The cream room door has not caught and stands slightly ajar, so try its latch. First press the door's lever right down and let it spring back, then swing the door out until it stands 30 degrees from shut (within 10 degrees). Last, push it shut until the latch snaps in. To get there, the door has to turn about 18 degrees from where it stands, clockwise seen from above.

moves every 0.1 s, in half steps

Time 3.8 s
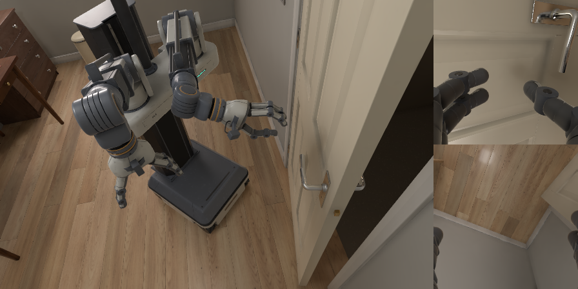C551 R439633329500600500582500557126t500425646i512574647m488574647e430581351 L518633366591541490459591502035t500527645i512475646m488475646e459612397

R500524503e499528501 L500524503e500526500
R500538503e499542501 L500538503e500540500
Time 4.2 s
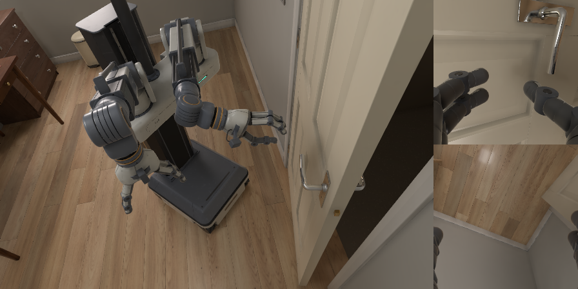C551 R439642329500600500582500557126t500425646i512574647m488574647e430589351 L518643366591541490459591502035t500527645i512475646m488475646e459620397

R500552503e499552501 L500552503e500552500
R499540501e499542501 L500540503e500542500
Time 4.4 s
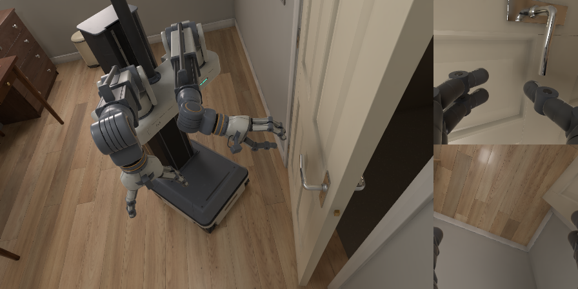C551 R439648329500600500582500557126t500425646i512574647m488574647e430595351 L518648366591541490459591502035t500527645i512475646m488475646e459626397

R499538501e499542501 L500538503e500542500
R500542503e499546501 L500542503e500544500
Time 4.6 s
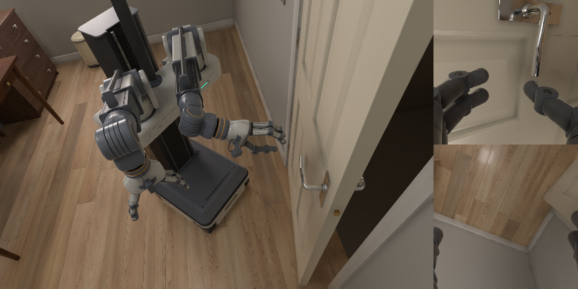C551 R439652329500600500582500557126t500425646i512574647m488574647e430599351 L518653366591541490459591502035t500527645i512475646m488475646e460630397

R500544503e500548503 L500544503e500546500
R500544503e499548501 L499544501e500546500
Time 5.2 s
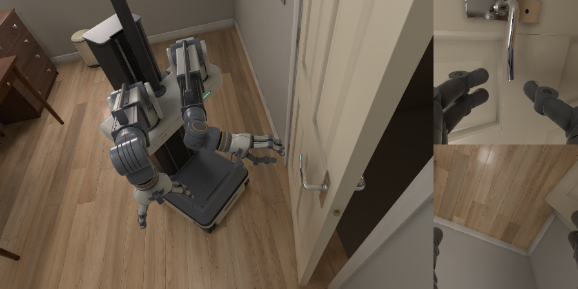C551 R439666329500600500582500557126t500425646i512574647m488574647e430614351 L518666366591541490459591502035t500527645i512475646m488475646e459644397

R500508503 L500508503
hold
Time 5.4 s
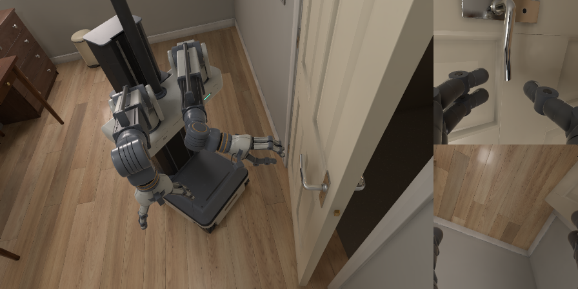C551 R439666329500600500582500557126t500425646i512574647m488574647e430615351 L518667366591541490459591502035t500527645i512475646m488475646e459646397

hold
hold
hold
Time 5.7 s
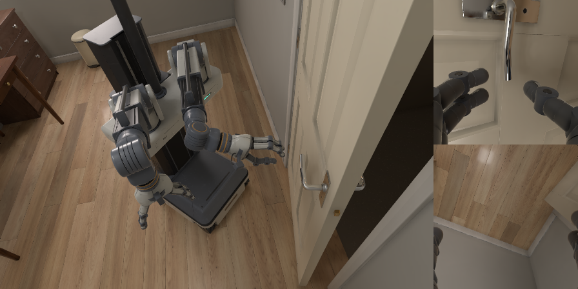C551 R439666329500600500582500557126t500425646i512574647m488574647e430615351 L518667366591541490459591502035t500527645i512475646m488475646e459646397

L513504501
L527512498
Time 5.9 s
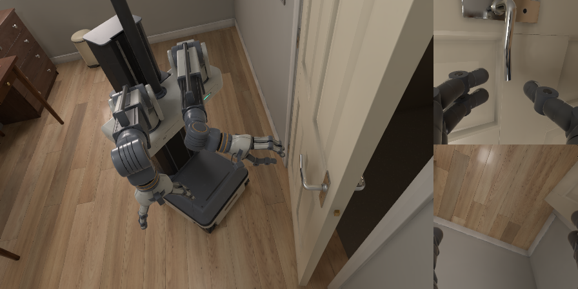C551 R439666329500600500582500557126t500425646i512574647m488574647e430615351 L519667366591541490459591502035t500527645i512475646m488475646e460646397

L548524497
L565534494
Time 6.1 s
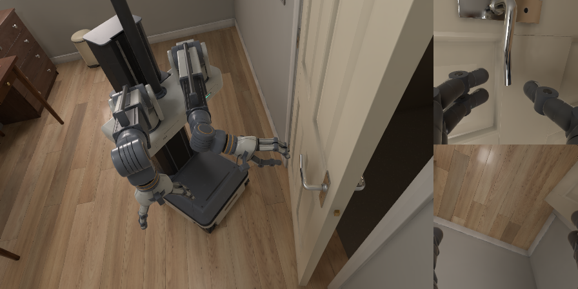C551 R439666329500600500582500557126t500425646i512574647m488574647e430615351 L523669366591541491459591502035t500527645i512475646m488475646e464648396

L576538494
L575536493
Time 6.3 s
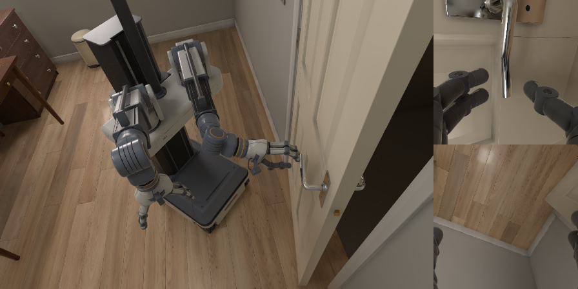C551 R439666329500600500582500557126t500425646i512574647m488574647e430615351 L531674365591541491459591502035t500527645i512475646m488475646e471652395

L566532495
L555530496t500497500i500503500m500503500
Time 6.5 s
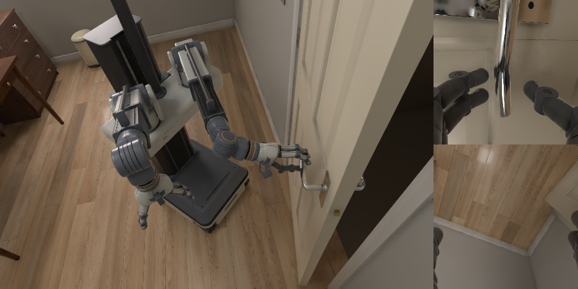C551 R439666329500600500582500557126t500425646i512574647m488574647e430615351 L538677364591541491459591502035t500527645i512475646m488475646e477655394

L538536498t500489500i500511500m500511500
L521540499494500500500t500489500i500511500m500511500
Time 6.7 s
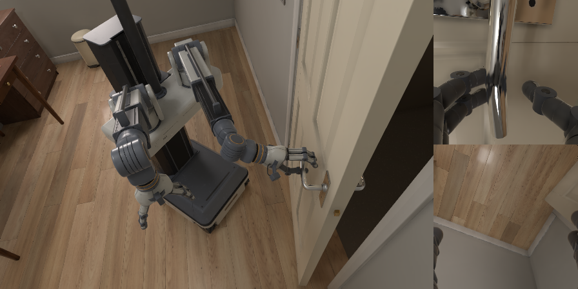C551 R439666329500600500582500557126t500425646i512574647m488574647e430615351 L543681363591541491459591503028t500523645i512478646m488478646e481658393

L508540497486500500500t500489500i500511500m500511500
L501538496477500503500t500494498i500504499m500504499
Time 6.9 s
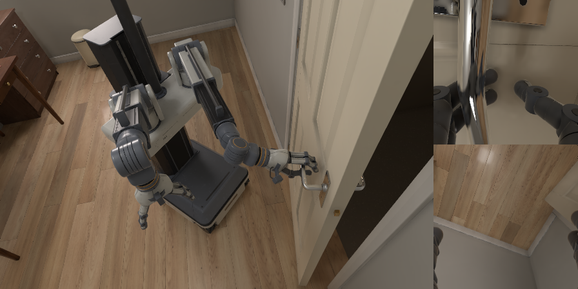C551 R439666329500600500582500557126t500425646i512574647m488574647e430615351 L544686363591541489459591498014t500516645i512485646m488485646e482662394

L499534490469500503500t500498500i500502500m500502500
R499498501 L499536487465500504500t500496499i500504499m500504499
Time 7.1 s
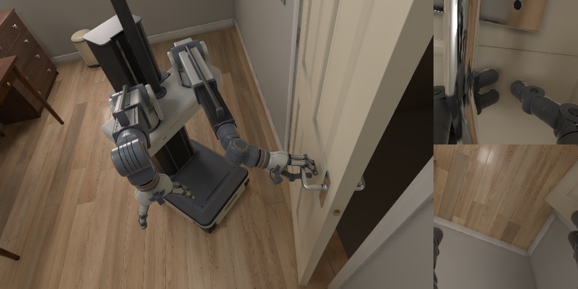C551 R439666329500600500582500557126t500425646i512574647m488574647e430615351 L544689362590540485458590489011t500513644i512484646m488486646e482665395

L500536483462500502500t500488495i500512496m500511496
L500534480462500502500t500480489i500519492m500517492
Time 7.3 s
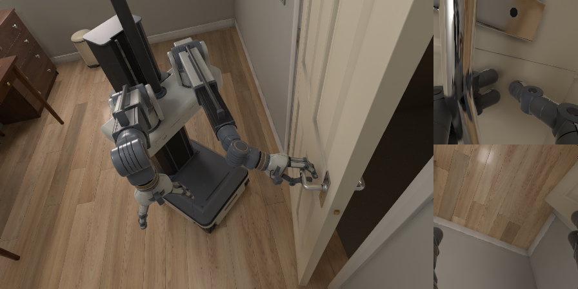C551 R439666329500600500582500557126t500425646i512574647m488574647e430615351 L544692360590539479457587477005t500509643i512486646m488489645e482668396

L500534475462500502500t500483491i500518493
L498530473462500502500t500492496i500512496m500509497
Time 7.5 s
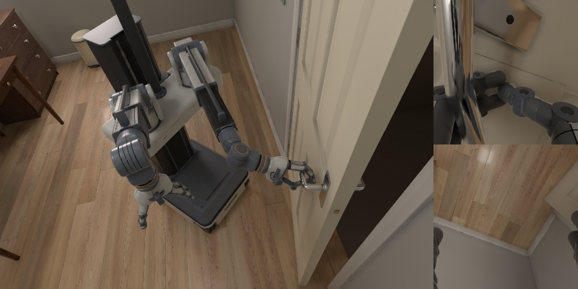C551 R439666329500600500582500557126t500425646i512574647m488574647e430615351 L544694357590536474456583465000t500500639i512493643m488495642e482672397

L498530470462500502500t500499501i500506499m500504500
L498526470465500502500t500505503i500501501m500499501
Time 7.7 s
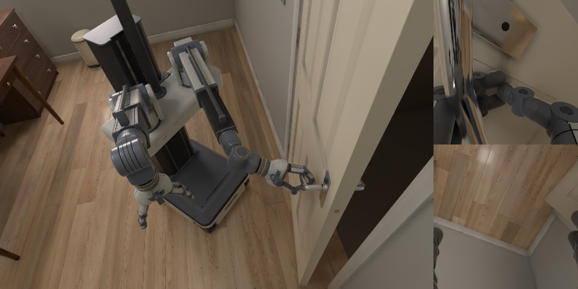C551 R439666329500600500582500557126t500425646i512574647m488574647e430615351 L544697355589533470456577454000t500500639i512492643m488495644e482675397

L500522475475500500500t500511505i500497502m500495502
L500516480483500500500t500510505i500498503m500495503
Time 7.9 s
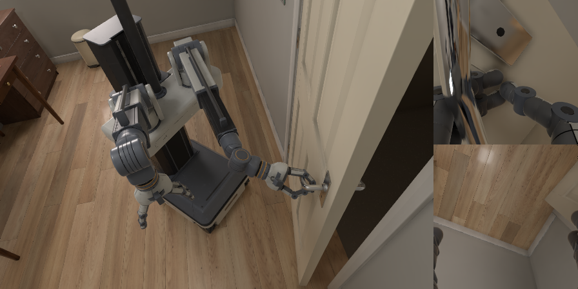C551 R438666329500600500582500557126t500425646i512574647m488574647e430615351 L544698352589531466455572447000t500505642i512487645m488492644e482678397

Lm500496503
Li500506501
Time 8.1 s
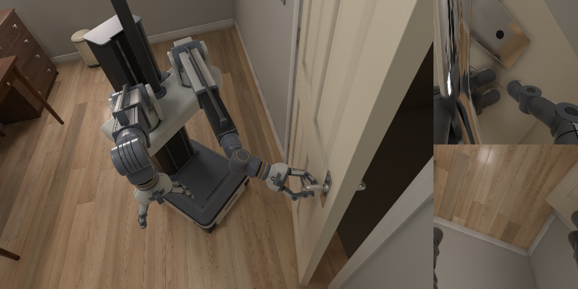C551 R438666329500600500582500557126t500425646i512574647m488574647e430615351 L544698352589530465455570444010t500511645i512482648m488486647e483678397

R501500499 Li500510499m500502500
Li500512498m500504499
Li500514497m500505499
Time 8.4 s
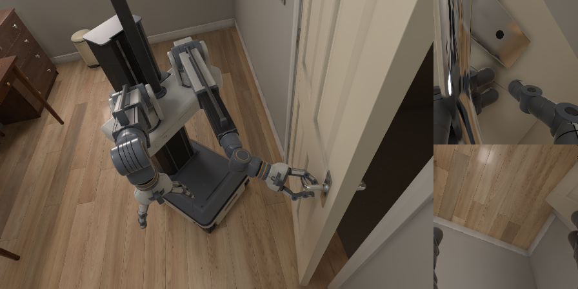C551 R439666329500600500582500557126t500425646i512574647m488574647e430615351 L544698352589530465454570445011t500511645i512481649m488486648e483678397

L499510496506500497500i500515497m500505499
L499508501511500497500i500516496m500506499
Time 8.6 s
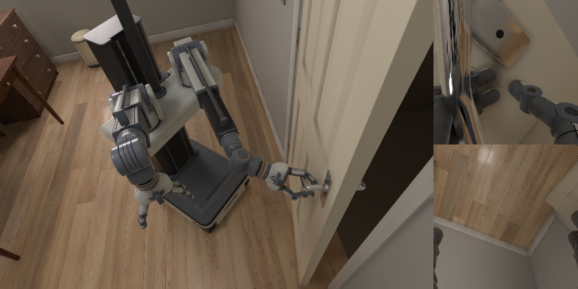C551 R439666329500600500582500557126t500425646i512574647m488574647e430615351 L544698352588531465454571447008t500511645i512484648m488488647e483678397

L499500510521498496500i500516496
L500492520531498494500i500515496m500504499
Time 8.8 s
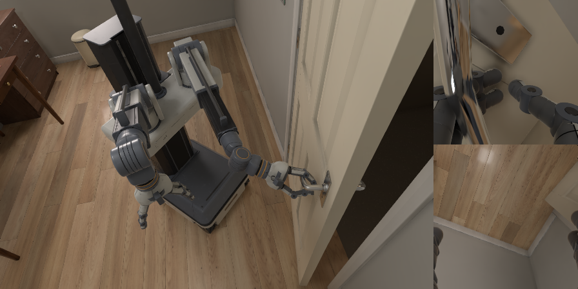C551 R439666329500600500582500557126t500425646i512574647m488574647e430615351 L544697354589533468455575452004t500511645i512490647m488491647e483676397

L500482525538498496500i500513496m500501499
L500478525541500496500i500510497m500498500
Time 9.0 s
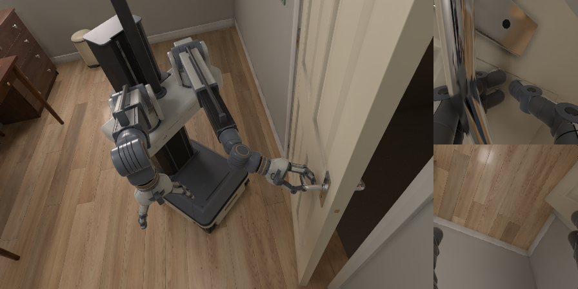C551 R439666329500600500582500557126t500425646i512574647m488574647e430615351 L544695357589536473455581463002t500511645i512493646m488492646e483673398

L500476523541500496500
L501474521541498496500i500505498
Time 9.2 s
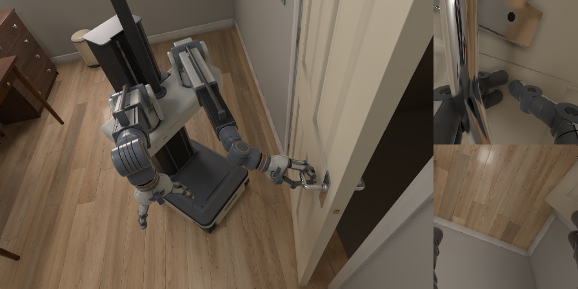C551 R439666329500600500582500557126t500425646i512574647m488574647e430615351 L544692360589539477456586475002t500511645i512495645m488490646e483669397

L500470520541498496500i500504499
L499466518538500496500i500502499
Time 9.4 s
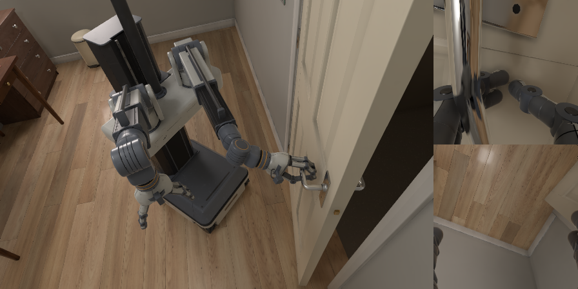C551 R439666329500600500582500557126t500425646i512574647m488574647e430615351 L544689362590541483457589487002t500511645i512495645m488490646e483666396

L494466514534500497500i500501500
L487464510528500497500i500500501
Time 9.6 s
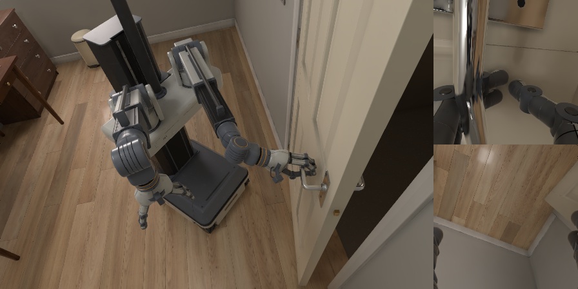C551 R439666329500600500582500557126t500425646i512574647m488574647e430615351 L544686363590542488458591497002t500511645i512494645m488490646e482662395

L475472509517500497500i500499501
L458478509508502497500i500499500
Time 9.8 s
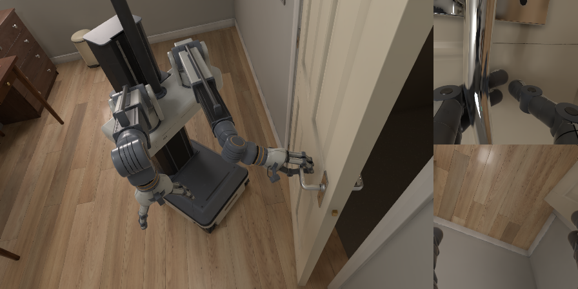C551 R439666329500600500582500557126t500425646i512574647m488574647e430615351 L541683364590542489458591502003t500511645i512494646m488490646e480660394

L438486514506504497500i500496500
L419494516504508499500i500497500
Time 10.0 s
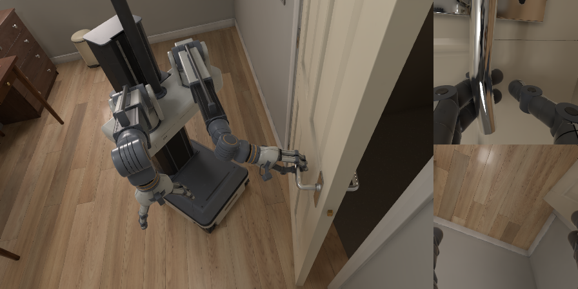C551 R439666329500600500582500557126t500425646i512574647m488574647e430615351 L535682365590541489459591504007t500511645i512488647m488488647e476659396

L405498522503510500500
L398498523503512500500
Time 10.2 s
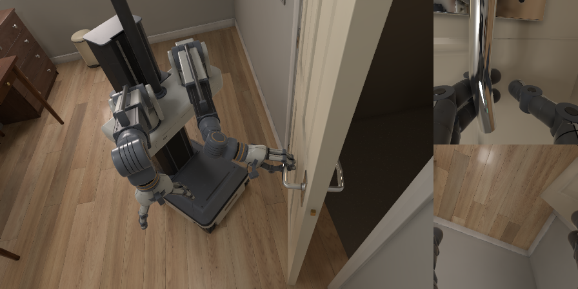C551 R439666329500600500582500557126t500425646i512574647m488574647e430615351 L525682367590542485459591507007t500511645i512487647m488487647e468659399

L400498527504512499500i500503499m500503499
L408498530503510497500i500503499
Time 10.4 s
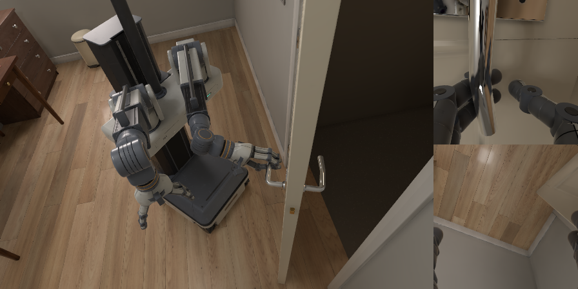C551 R439666329500600500582500557126t500425646i512574647m488574647e430615351 L515682370589541482460591510006t500511645i512489647m488488647e460659404

L418498531501510499500i500503499m500503499
L428498530503508500500i500501500
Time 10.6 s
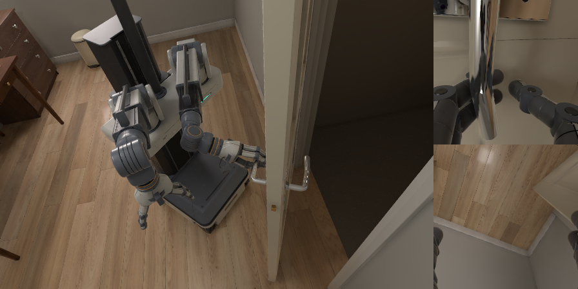C551 R439666329500600500582500557126t500425646i512574647m488574647e430615351 L507682373589541479461591512004t500511645i512490646m488490646e453659409

L441498526503508500500m500500501
L452498520m500499500
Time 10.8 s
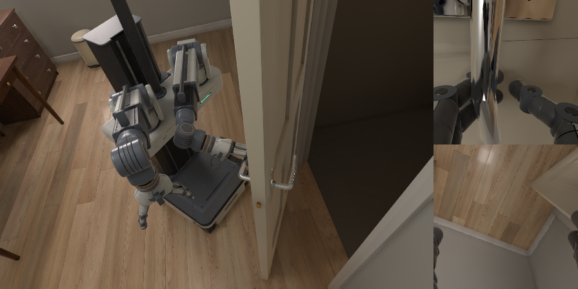C551 R439666329500600500582500557126t500425646i512574647m488574647e430615351 L501682375588541477461591514004t500511645i512490646m488490647e448659413

L468498516500504500500i500499500m500499500
L480496511
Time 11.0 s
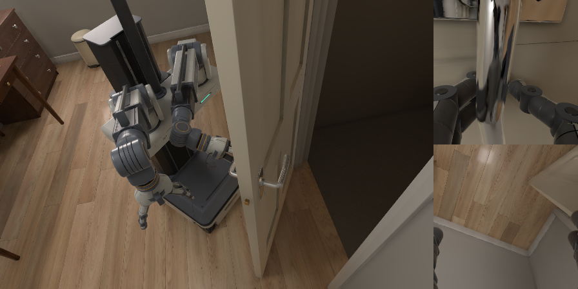C551 R439666329500600500582500557126t500425646i512574647m488574647e430615351 L498682376588541476461591514004t500511645i512492645m488490646e445659415

hold
L501498501i500496502
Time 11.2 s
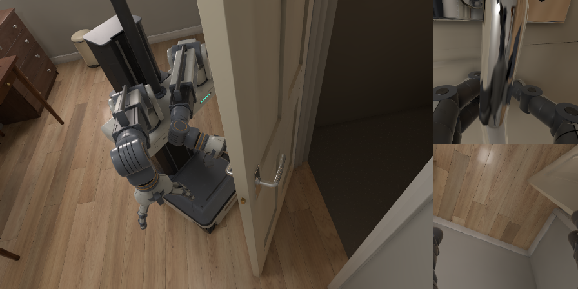C551 R439666329500600500582500557126t500425646i512574647m488574647e430615351 L497682377588541476461591514003t500511645i512493645m488490646e443659416

hold
L503498500500500500500i500495502
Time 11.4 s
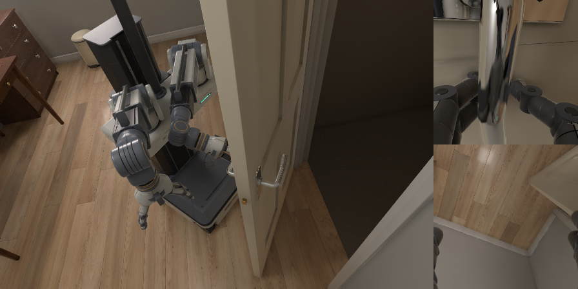C551 R439666329500600500582500557126t500425646i512574647m488574647e430615351 L497682376588541476461591514004t500511645i512490646m488490646e444659416

L501498501i500496502
Li500499501
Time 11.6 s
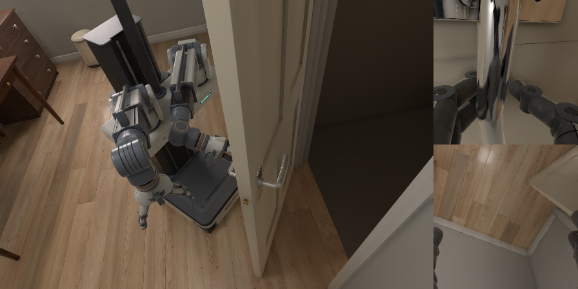C551 R439666329500600500582500557126t500425646i512574647m488574647e430615351 L497682376588541476461591514006t500511645i512488647m488490646e444659416

Li500501500
hold
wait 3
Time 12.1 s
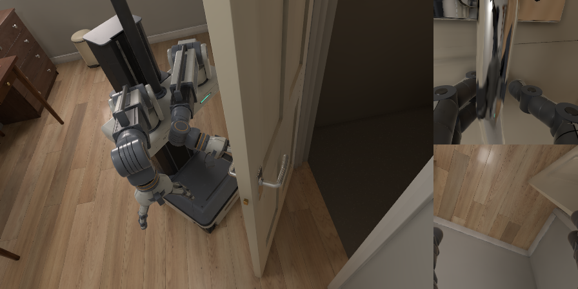C551 R439666329500600500582500557126t500425646i512574647m488574647e430615351 L497682376588541476461591514005t500511645i512489647m488490646e444659416

L504506501497500500500
L508516500494502503500
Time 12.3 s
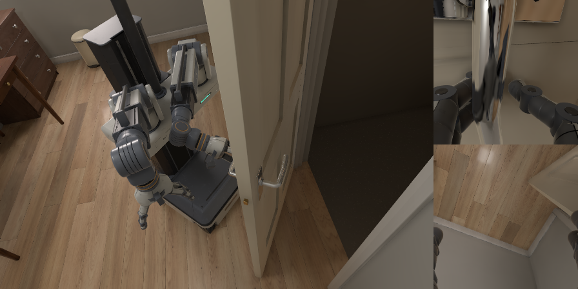C551 R439666329500600500582500557126t500425646i512574647m488574647e430615351 L498683376588541475461591513005t500511645i512490647m488490646e444660416

L523528494489500506500
L538536484483500506500
